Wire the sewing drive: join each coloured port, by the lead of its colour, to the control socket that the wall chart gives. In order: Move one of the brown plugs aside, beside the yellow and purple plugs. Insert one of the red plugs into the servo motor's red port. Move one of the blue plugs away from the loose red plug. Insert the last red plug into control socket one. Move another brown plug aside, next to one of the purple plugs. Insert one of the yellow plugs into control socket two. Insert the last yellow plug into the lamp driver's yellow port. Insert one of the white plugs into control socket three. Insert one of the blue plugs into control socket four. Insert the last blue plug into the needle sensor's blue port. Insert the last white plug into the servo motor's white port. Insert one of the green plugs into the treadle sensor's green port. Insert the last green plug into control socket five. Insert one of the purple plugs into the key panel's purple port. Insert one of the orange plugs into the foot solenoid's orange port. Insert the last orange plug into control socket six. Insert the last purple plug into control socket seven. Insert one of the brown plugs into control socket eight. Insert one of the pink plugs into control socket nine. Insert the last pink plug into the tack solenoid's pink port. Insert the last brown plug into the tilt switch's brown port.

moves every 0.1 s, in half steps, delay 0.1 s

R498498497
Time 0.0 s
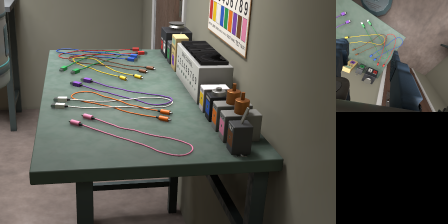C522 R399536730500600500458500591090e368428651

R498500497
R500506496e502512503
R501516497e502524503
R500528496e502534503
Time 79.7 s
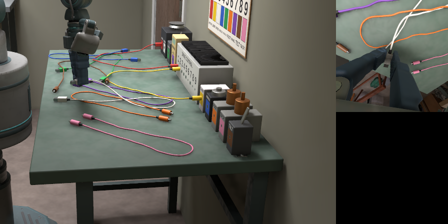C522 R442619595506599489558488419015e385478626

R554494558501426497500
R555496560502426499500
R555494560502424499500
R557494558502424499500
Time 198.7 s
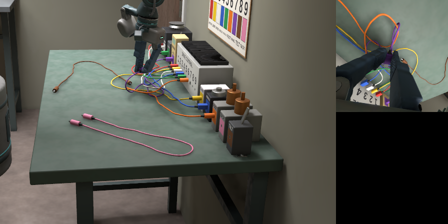C522 R486616624488599510426485565015e418499597

R572496494502572499500
R571500495500570500500
R567510497499558498500
R560524501501542497500
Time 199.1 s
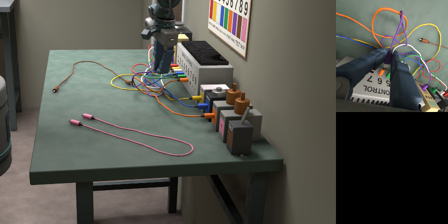C522 R502616623494599515467484593015e425506596

R549538506501524497500
R536542508
R520530506
R509514503
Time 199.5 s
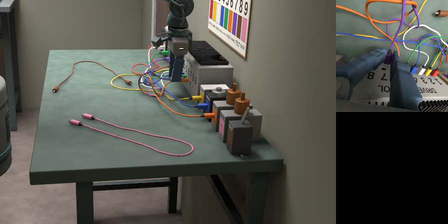C522 R512624624497599515482484597015e432514597

R501502502
hold
hold
hold
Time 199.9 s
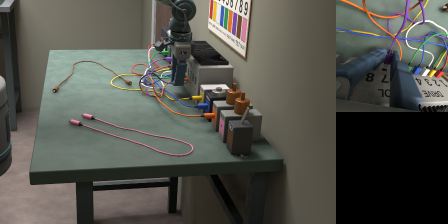C522 R512626624497599516481484597015e432515597

R498498501
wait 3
R504498502503502501500
R509498503506504501500
R514498503
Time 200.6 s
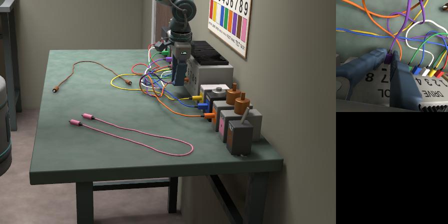C522 R513626625497599517482483597015e433516596

R514496503
R514496503
R514498503
R516498506
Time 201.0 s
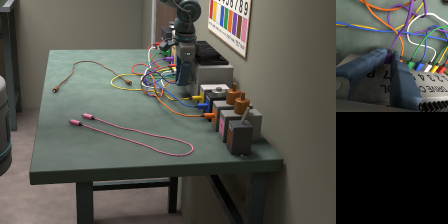C522 R516626625496598518483482597015e435519596

R523496506
R529496508
R534496509
R532496508
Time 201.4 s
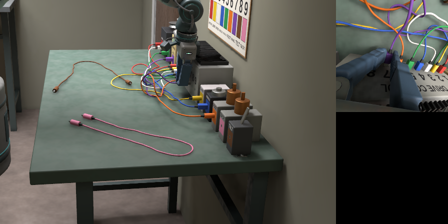C522 R517625625495598517484482597016e437522597

R523498506
R508500502
R493500500
R490502499500500500500
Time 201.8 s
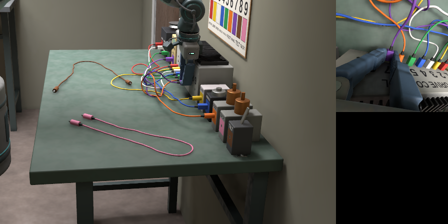C522 R519625625497598518483482597015e436521597

hold
hold
R496496500500500500500
hold
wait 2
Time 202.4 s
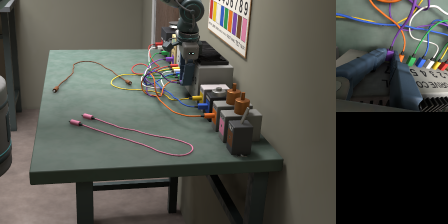C522 R519625625498598518483482597015e436520597

R496496500
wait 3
R496496500500500500510
hold
hold
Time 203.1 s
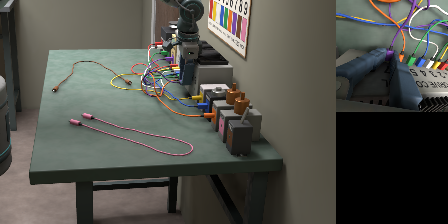C522 R519625625498598518483482597025e436520597

hold
hold
R496500500
R488502500498500501500
R484504501494498502500
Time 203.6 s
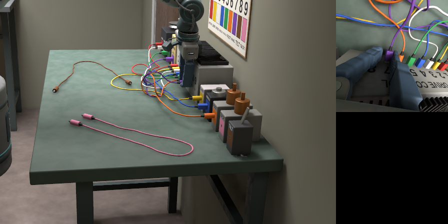C522 R519625625498598518483482597025e435520597

R483504499493498500500
R487502499494498499500
hold
hold
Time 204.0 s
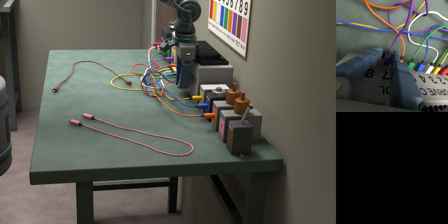C522 R516627625497599514482486597025e434518598

R499496498500500500475
hold
hold
hold
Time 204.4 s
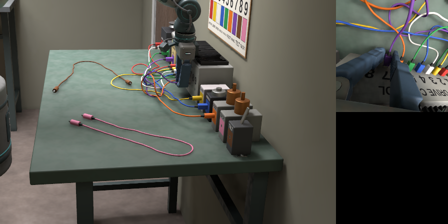C522 R516627625497599514482486597016e435518598

hold
hold
R504498502500500496500
R509498503500502493500
R516496506
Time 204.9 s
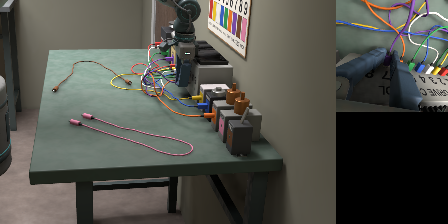C522 R516627625499599514482486597015e434518598

R520494506
R526494507
R530494507
R529494508
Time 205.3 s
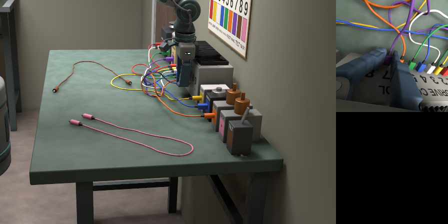C522 R517627625498599513483487598016e436521598

R522496505
R507496503
R493498500
R490498499
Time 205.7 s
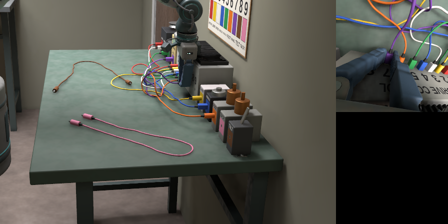C522 R518627625499599513483487598015e435520598

hold
hold
R496496500500500500500
hold
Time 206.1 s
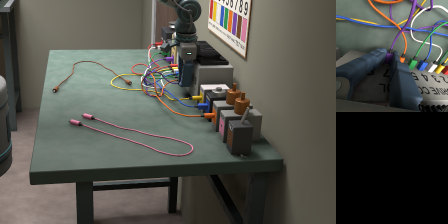C522 R518627625500599513483487598015e435519598

hold
hold
R497496499
hold
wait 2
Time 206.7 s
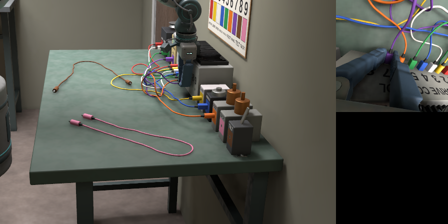C522 R518627625500599513483487598015e435519598

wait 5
R497498499500500500510
R497498499500500500509
hold
hold
R496496500
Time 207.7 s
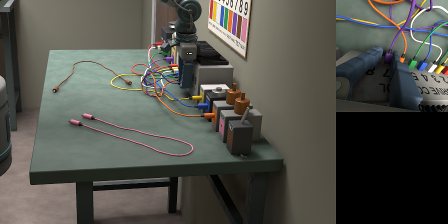C522 R518627625500599513483487598024e435519598

R488496500502498503500
R487496501
R492496498501498502500
hold
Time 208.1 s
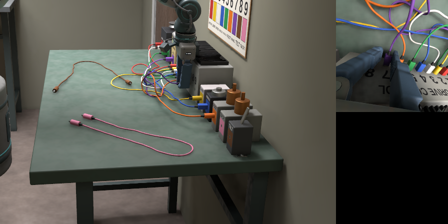C522 R517627625498599514482486597024e435519598

hold
R498498501500500500476
hold
hold
hold
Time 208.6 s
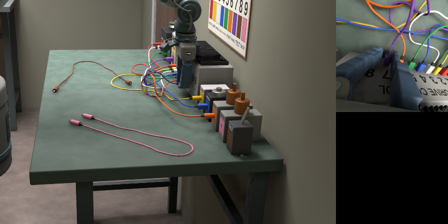C522 R517627625498599514482486597017e435519598

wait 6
R497496502
hold
hold
R502496503
R509496503497498499500
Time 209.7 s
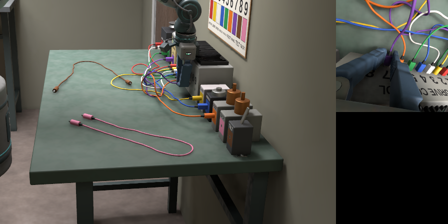C522 R517627625498599514482486597015e435519598

R515496505
R522494508
R527494509501500494500
R532494508
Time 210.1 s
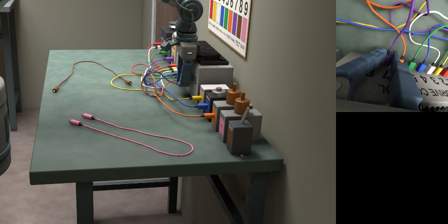C522 R517627625496599511482488598016e436522599

hold
R520496506
R505496504
R492498503
